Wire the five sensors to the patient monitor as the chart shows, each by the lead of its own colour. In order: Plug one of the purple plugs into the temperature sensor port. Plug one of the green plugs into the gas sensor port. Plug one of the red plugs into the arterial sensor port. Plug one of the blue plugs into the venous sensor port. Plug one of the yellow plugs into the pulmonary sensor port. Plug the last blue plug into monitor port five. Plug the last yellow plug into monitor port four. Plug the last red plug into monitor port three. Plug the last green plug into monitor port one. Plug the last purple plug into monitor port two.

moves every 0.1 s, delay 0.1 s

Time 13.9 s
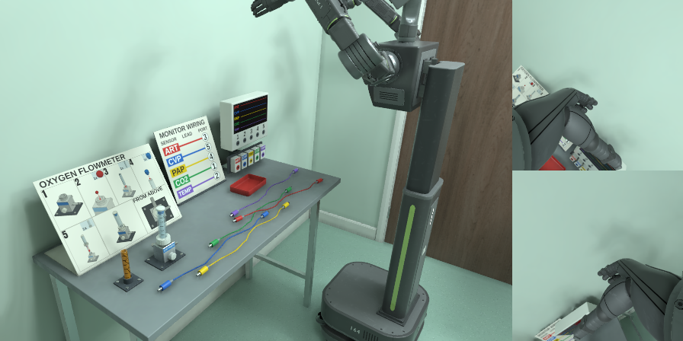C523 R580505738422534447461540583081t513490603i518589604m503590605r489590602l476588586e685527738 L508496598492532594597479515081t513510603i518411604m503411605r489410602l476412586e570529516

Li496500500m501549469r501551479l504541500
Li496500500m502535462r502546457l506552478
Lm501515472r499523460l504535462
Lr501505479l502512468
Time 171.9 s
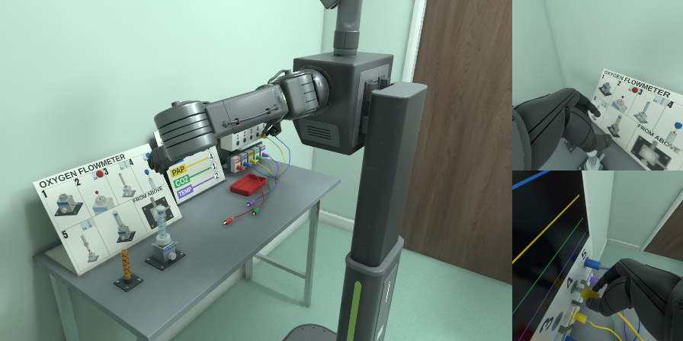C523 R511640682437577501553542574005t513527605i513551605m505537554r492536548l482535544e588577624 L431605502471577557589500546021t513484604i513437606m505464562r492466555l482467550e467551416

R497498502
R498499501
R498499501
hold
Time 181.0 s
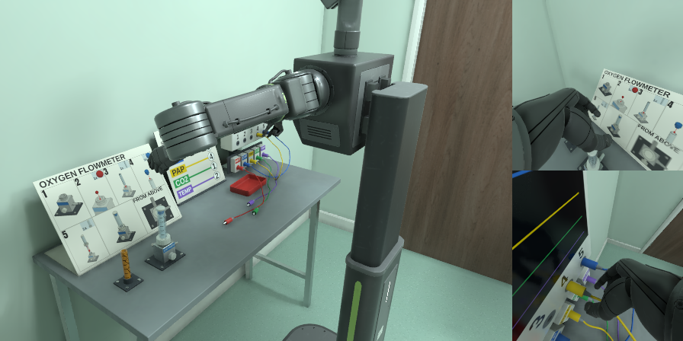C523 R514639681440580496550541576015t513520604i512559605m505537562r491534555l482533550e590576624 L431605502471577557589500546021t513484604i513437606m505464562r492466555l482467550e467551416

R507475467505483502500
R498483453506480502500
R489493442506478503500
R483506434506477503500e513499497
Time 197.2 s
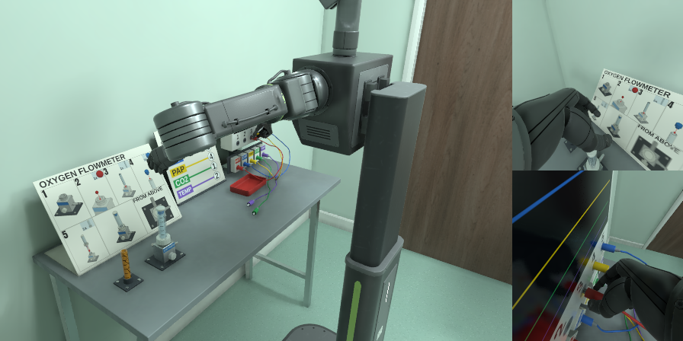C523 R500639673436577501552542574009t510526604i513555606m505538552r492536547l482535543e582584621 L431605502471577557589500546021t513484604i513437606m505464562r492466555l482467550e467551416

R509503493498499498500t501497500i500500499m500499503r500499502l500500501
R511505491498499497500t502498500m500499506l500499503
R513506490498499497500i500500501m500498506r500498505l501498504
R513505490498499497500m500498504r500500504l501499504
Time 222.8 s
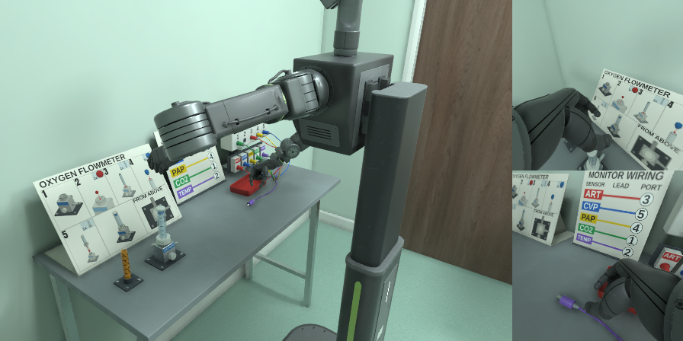C523 R501666599475583450411501546014t513521605i513558605m506537562r492534555l482533550e594588617 L431605502471577557589500546021t513484604i513437606m505464562r492466555l482467550e467551416

R494521477
R493523478500504500500
R493521482
R495519486
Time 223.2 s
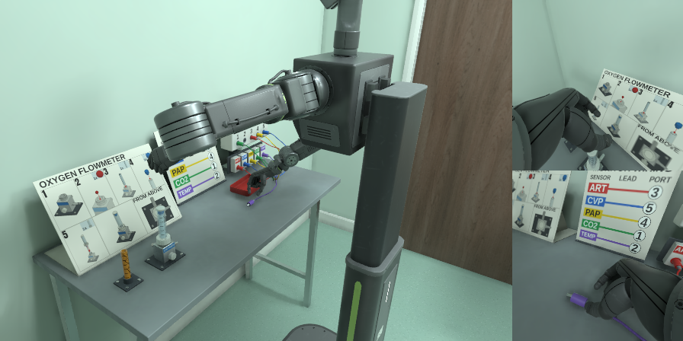C523 R499671593473583451413500549014t513521605i513558605m506537562r492534555l482533550e595598609 L431605502471577557589500546021t513484604i513437606m505464562r492466555l482467550e467551416

R497516492
R499512496
R500508498
R500505499
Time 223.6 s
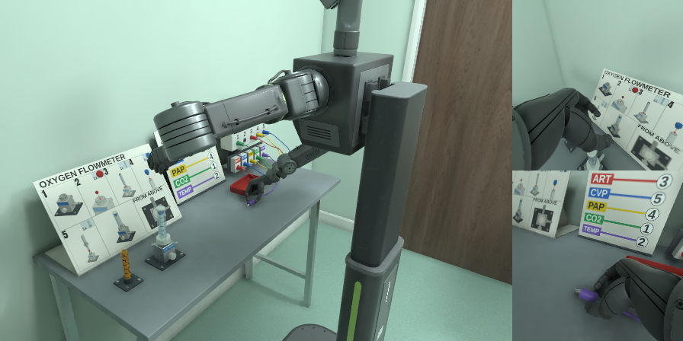C523 R497678588472583451414500550014t513521605i513558605m506537562r492534555l482533550e593603605 L431605502471577557589500546021t513484604i513437606m505464562r492466555l482467550e467551416

hold
R501501500
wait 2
R501499499t500505500i500495500
R500499498
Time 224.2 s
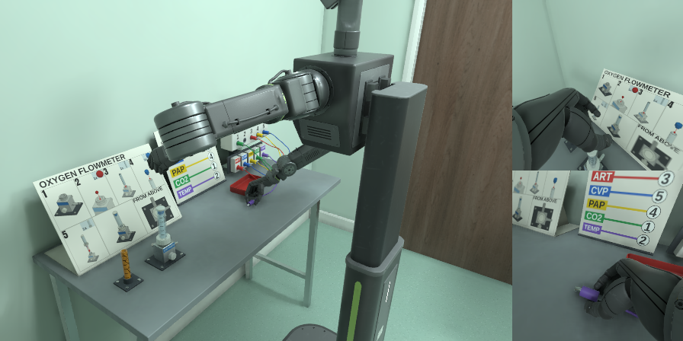C523 R497679588472583452414500550015t513521605i513558605m506537562r492534555l482533550e592604604 L431605502471577557589500546021t513484604i513437606m505464562r492466555l482467550e467551416

Rt499505500i500495500
R500499498t499505500i500495500
R500499498t499505500i500495500
R500498498t500503499i500497499
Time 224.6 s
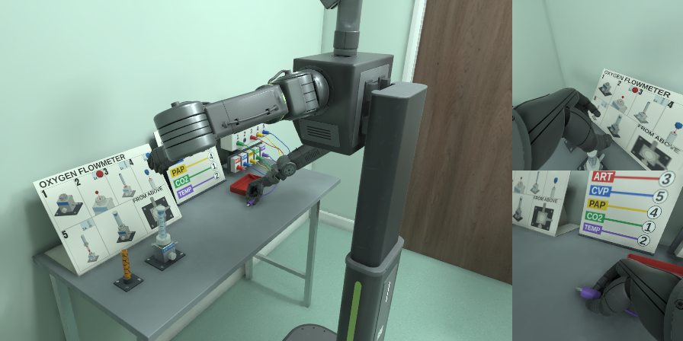C523 R496679588472583452414500550008t513525605i513553606m506537562r492534555l482533550e592604604 L431605502471577557589500546021t513484604i513437606m505464562r492466555l482467550e467551416

R500496498500501500500t501508497i502492497m500500499r500500499l500500499
R501492499500503500500t501511496i502489496m500500497r500500497l500500498
R501484502498507500500t501507498i501493498
R502476506497511499500m500500497r500500498l501500498
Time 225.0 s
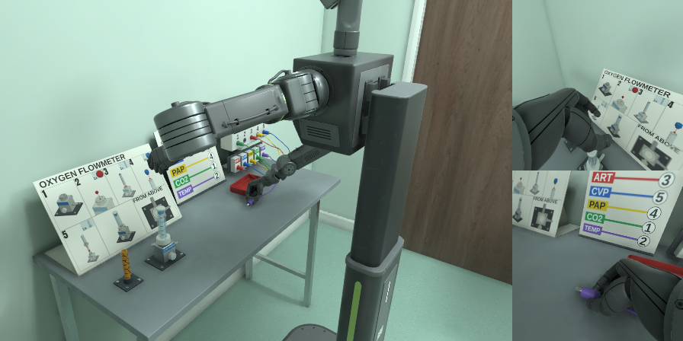C523 R496679587472583452414500551005t513527604i513552605m506537562r492534555l482533549e593605603 L431605502471577557589500546021t513484604i513437606m505464562r492466555l482467550e467551416

R504467514495517499500m500500497r500500498l501500498e522501493
R505460522494522498500r500500498
R507454532493528498500m500500497r500500498l500500498
R507451538491531497500t501508497i501491497r500501498
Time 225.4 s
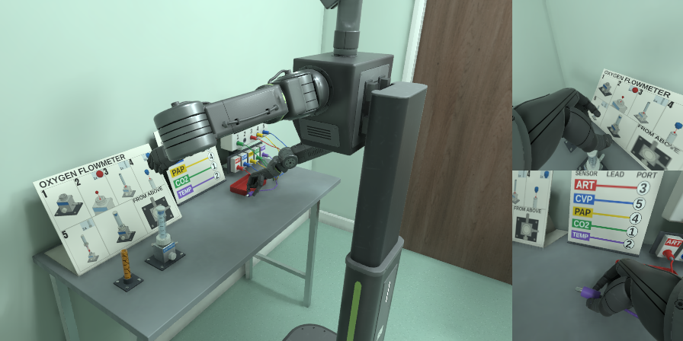C523 R497669591465581453424505565005t513527604i513552605m506537557r492534551l483533547e600605601 L431605502471577557589500546021t513484604i513437606m505464562r492466555l482467550e467551416

R508450543491533497500t501510497i502490497m500500498l500500498
R508449544491533497500t501512497i502488496m500500498r500501498l500501498
R508449544491534497500t501513496i502487495e504496503
R508449544490534497500t501514496i502486495m500501498e498496506
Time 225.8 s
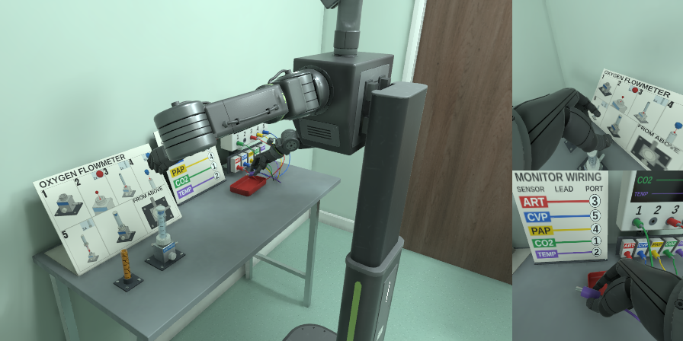C523 R498652605452578460452515587005t513527604i513551605m506537555r492534549l482533544e606605599 L431605502471577557589500546021t513484604i513437606m505464562r492466555l482467550e467551416

R508452544490534497500r499501499l500501499e492497507
R508457546490534497500t502514495e486499508
R508468550491534497500e481500507
R508479554491534497500e478499508
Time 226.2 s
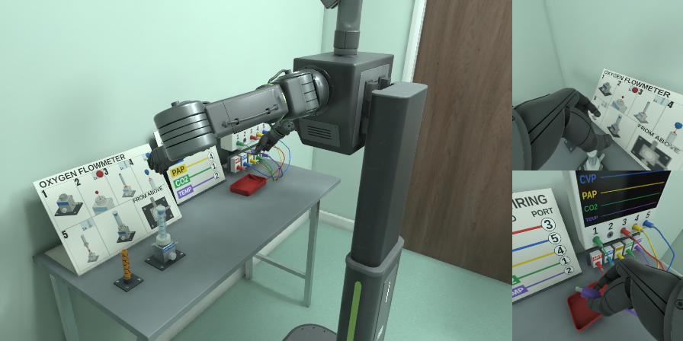C523 R501636620441576473489526596005t513527604i513551605m506538553r491535547l482535543e605603601 L431605502471577557589500546021t513484604i513437606m505464562r492466555l482467550e467551416

R508492559491534497500e478491516
R507501561491533497500e478483523
R505508558491530497500e478479526
R502512551493526497500e476480523
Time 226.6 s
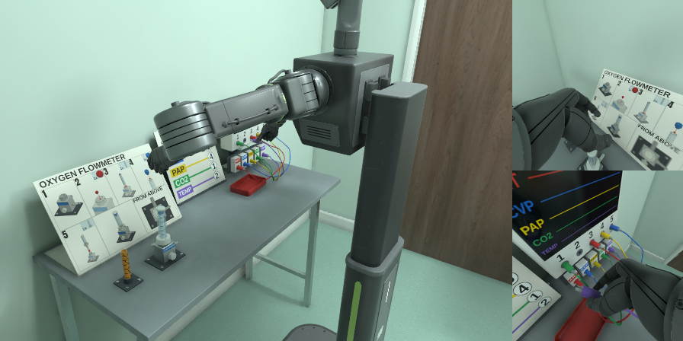C523 R503632637437576486522535591005t513527604i513551605m506538553r491535547l482535543e598601606 L431605502471577557589500546021t513484604i513437606m505464562r492466555l482467550e467551416

R497515540495520498500e475485517
R492516529497514498500e474493509
R490515519498508499500e476499502
R490513512499505499500e479502499
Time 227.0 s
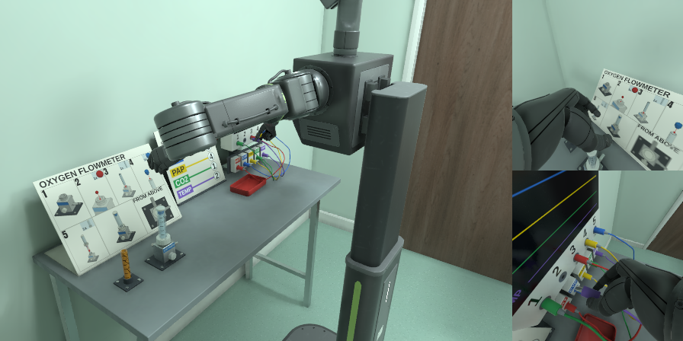C523 R502637655437577499549541577005t513527604i513551605m506538553r491535547l482535543e590596612 L431605502471577557589500546021t513484604i513437606m505464562r492466555l482467550e467551416

R492508507
R494504505
R496501504t501509498i502490497r500501499
R497500503t500505499i501494498r500501500
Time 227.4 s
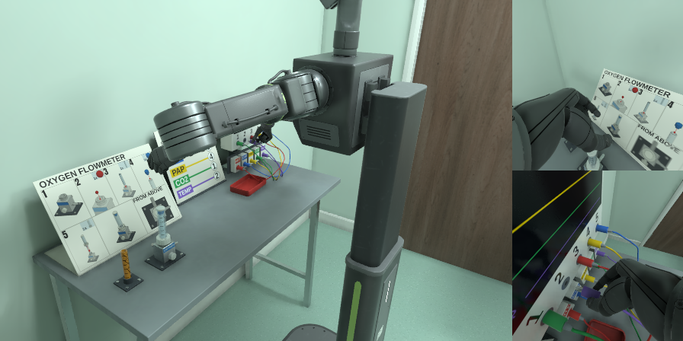C523 R499640658437578501553542574005t513527604i513551605m506538553r491535547l482535543e585596612 L431605502471577557589500546021t513484604i513437606m505464562r492466555l482467550e467551416

Rm500500501l500500501
Rr500500501
Rt501507498
hold
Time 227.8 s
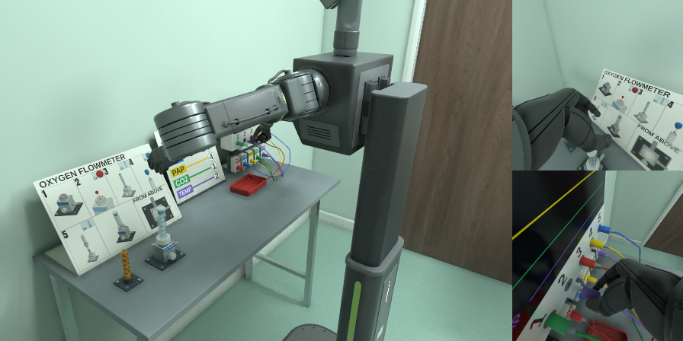C523 R498641659437578501553542574006t513526605i513551605m506538553r491536548l482535543e583596612 L431605502471577557589500546021t513484604i513437606m505464562r492466555l482467550e467551416

hold
R500499501m500499501r500499501
R498499502
R496498503
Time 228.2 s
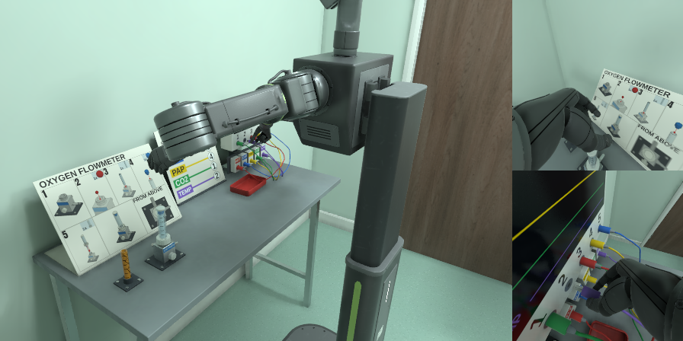C523 R498641659437578501553542574006t513527604i513552605m506538554r491536548l482535544e583596612 L431605502471577557589500546021t513484604i513437606m505464562r492466555l482467550e467551416

R495498504
R494498504
R494498504
R495499504
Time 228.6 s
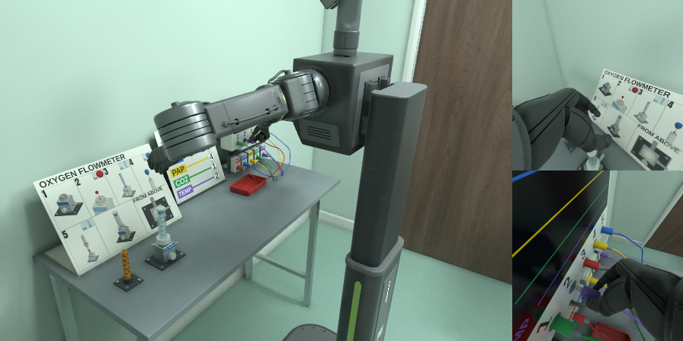C523 R496640661437578501553542574005t513527604i513552605m506537554r491535549l482535544e581596612 L431605502471577557589500546021t513484604i513437606m505464562r492466555l482467550e467551416

R496499503
hold
R498499502t502507498i501492498
Rt503509497i502490497m500501499r500501499
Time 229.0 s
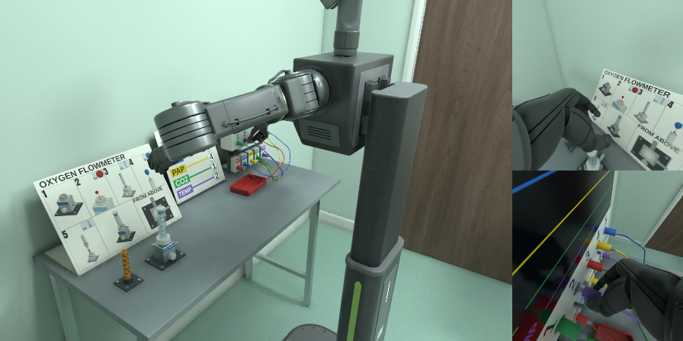C523 R495640662438578501553542574005t512527604i513552605m506537554r491535549l482535544e579596612 L431605502471577557589500546021t513484604i513437606m505464562r492466555l482467550e467551416

Rt503511497i502489497l500500499
Rt504512497i502487496r500501498
Rt504513496i502486495
Rt505514496i503485495m500500499
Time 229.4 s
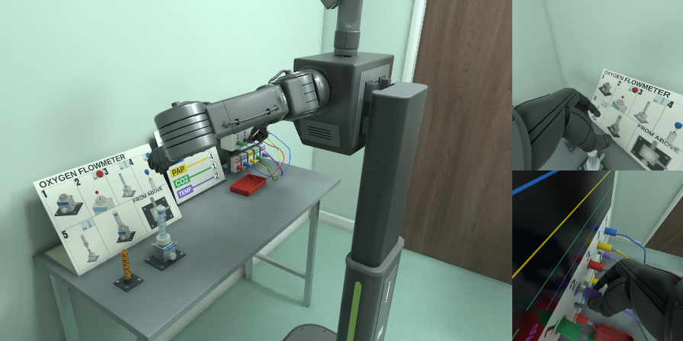C523 R494640662438578501553542574005t511527604i513552605m506538553r492536548l481535543e578596612 L431605502471577557589500546021t513484604i513437606m505464562r492466555l482467550e467551416

R499499501500500501500
Ri502486495
hold
hold
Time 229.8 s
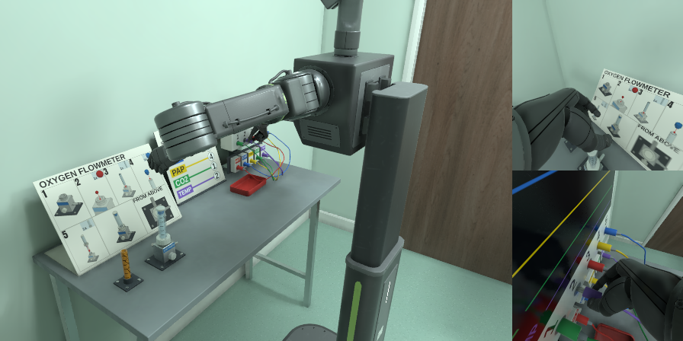C523 R494640662437578501553542574005t511528604i514552605m506538553r492536547l481535543e578596612 L431605502471577557589500546021t513484604i513437606m505464562r492466555l482467550e467551416

R500499500
R501499499
R503499498
R505499497
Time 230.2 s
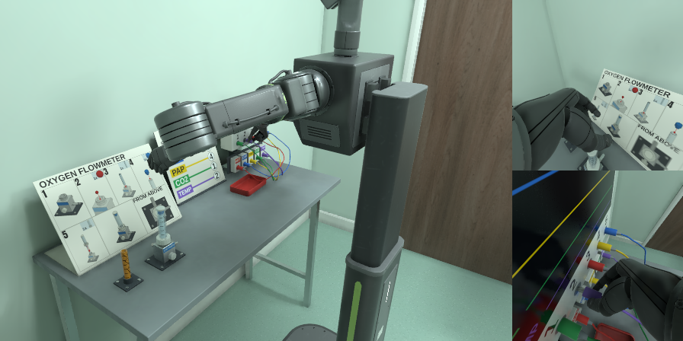C523 R494640662437578500553542574005t512527604i513551605m506538553r492536547l481535543e578596612 L431605502471577557589500546021t513484604i513437606m505464562r492466555l482467550e467551416

R506499496
R507499496t503512496i502488496
R505499497t501507498i501492498
Rt500505498i501494498m500500501
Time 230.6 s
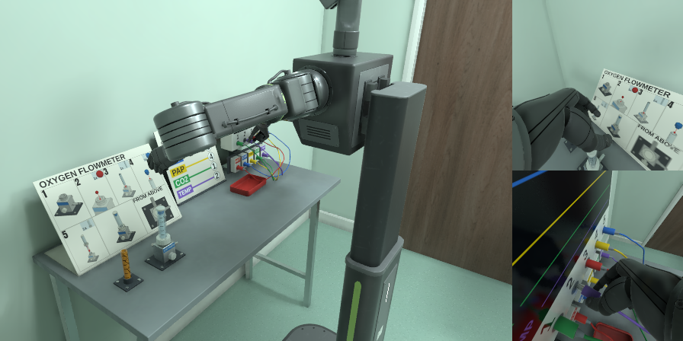C523 R496640661437578501553542574005t515527604i513551605m506538553r492536547l481535543e581596612 L431605502471577557589500546021t513484604i513437606m505464562r492466555l482467550e467551416

Rr500500501l501500501
Rm500500502
Rr500499501
hold
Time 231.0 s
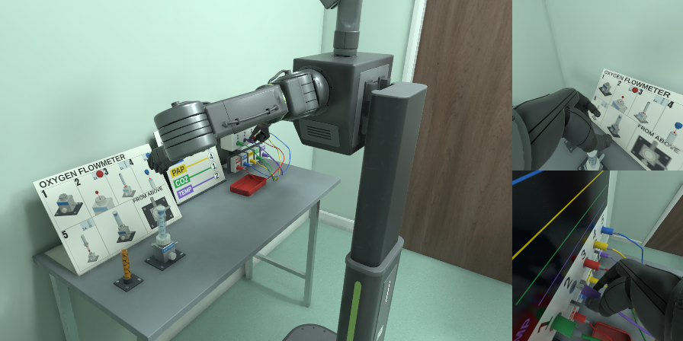C523 R496640661437578501553542574006t515526604i513552605m506538554r492536548l482535544e581596612 L431605502471577557589500546021t513484604i513437606m505464562r492466555l482467550e467551416

hold
R502499499500499500500
R502500499500498500500
R502501498500496500500
R503501497500495500500t499506498
R503501497500495501500
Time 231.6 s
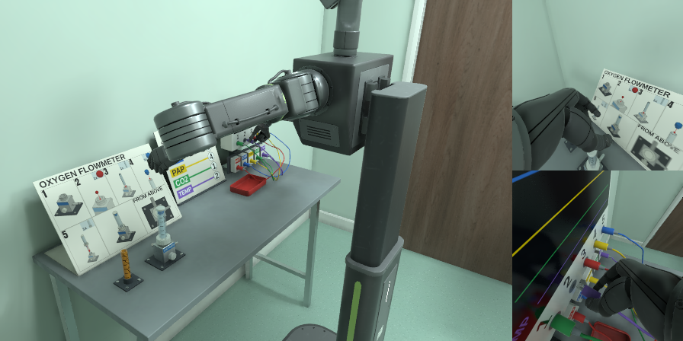C523 R496640660437578500552542575006t515526604i513552605m506538554r492535548l482535544e582596612 L431605502471577557589500546021t513484604i513437606m505464562r492466555l482467550e467551416

hold
R502500499500498501500
hold
hold
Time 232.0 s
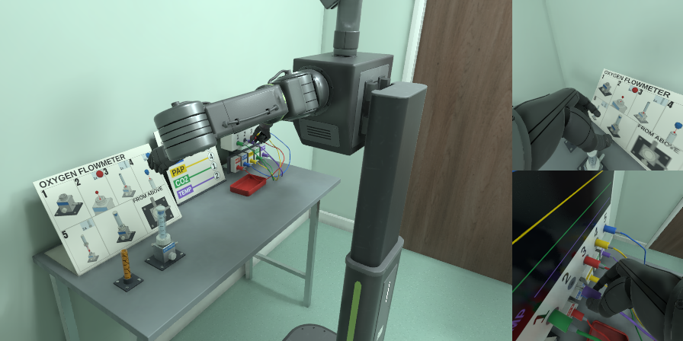C523 R497641659437577496547542577006t514526604i513552605m506538554r492535548l482535544e583596612 L431605502471577557589500546021t513484604i513437606m505464562r492466555l482467550e467551416

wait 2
R500498500
R499497501
R497496502
R496496503
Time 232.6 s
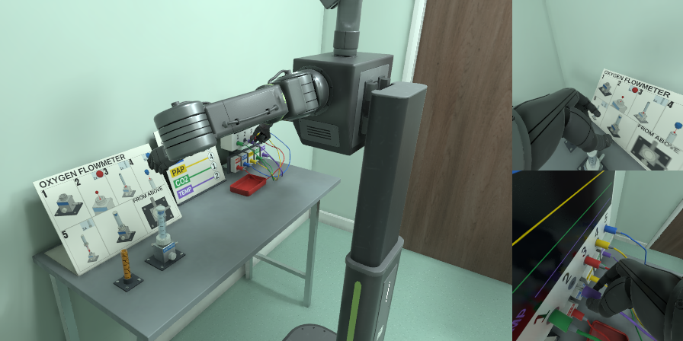C523 R497641660437577496547542577006t514526604i513552605m506538554r492535548l482535544e583596612 L431605502471577557589500546021t513484604i513437606m505464562r492466555l482467550e467551416

R495497504
R496498504
R496498504
R497498503501500500500
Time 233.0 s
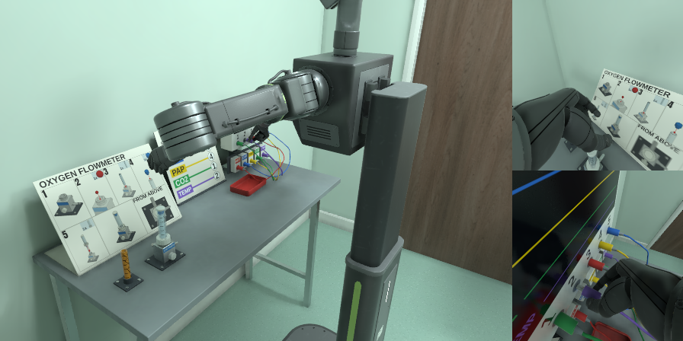C523 R495640661437577496547542577006t514526604i513552605m506538554r492535548l482535544e581596613 L431605502471577557589500546021t513484604i513437606m505464562r492466555l482467550e467551416

R498499502
R498500501t501506499i501492498
R498500501t502508498i502490497
Rt503510498i502489497m499500499r500501499
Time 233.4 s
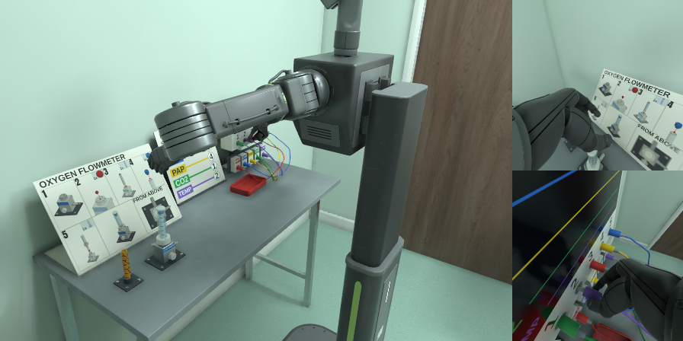C523 R494639662437577497547542578006t512527604i513552605m506538555r492535548l482535544e580595613 L431605502471577557589500546021t513484604i513437606m505464562r492466555l482467550e467551416

Rt503511497i502488496l500500499
Rt504512496i502487495m500500499
R499499500t504514496i502485495m500500499
hold
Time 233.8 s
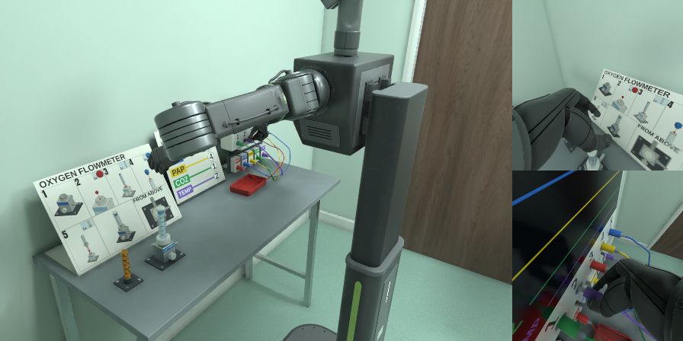C523 R494639662437577497547542578005t511527604i513551605m505538554r492536547l482535543e579595613 L431605502471577557589500546021t513484604i513437606m505464562r492466555l482467550e467551416

R500499500
R501499499
R502499498
R504500496
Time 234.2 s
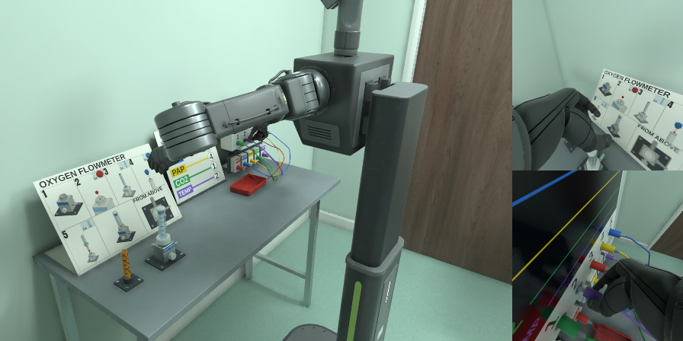C523 R494639662437577497547542578005t511527604i513551605m505538553r492536547l482535543e580595613 L431605502471577557589500546021t513484604i513437606m505464562r492466555l482467550e467551416

R506500495
R507500496t502511497i502488496r500500499
R505499497t501507498i501492497
R504499498t501506499i501494498r499500500
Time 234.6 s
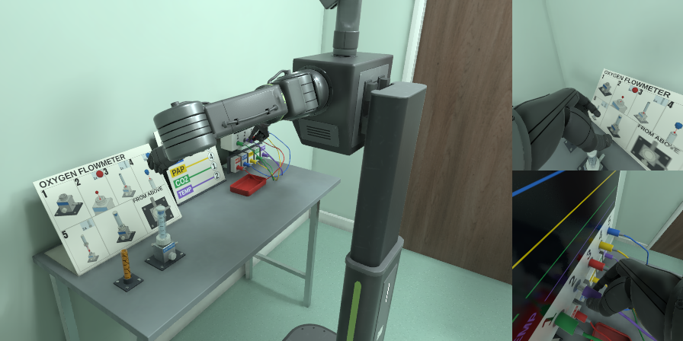C523 R495640661437577497547542578005t513527604i513551605m505538553r492536547l482535543e582596612 L431605502471577557589500546021t513484604i513437606m505464562r492466555l482467550e467551416

Rm500500501r500500501l500500501
hold
hold
hold
